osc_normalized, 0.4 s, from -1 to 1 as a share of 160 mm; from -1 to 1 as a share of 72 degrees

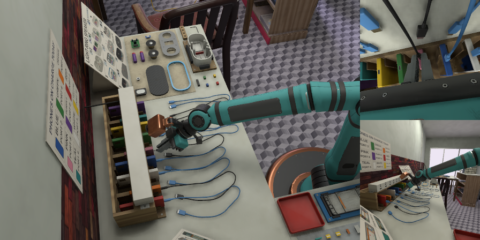R 729 -326 896, 72 -14 -68, 19 98 0, 7. Camera 889 310 1964, -21 -55 -81, -92 39 -3

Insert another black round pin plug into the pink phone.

[0.069, -0.015, 0.000, 0.001, 0.002, 0.000, 1.00]
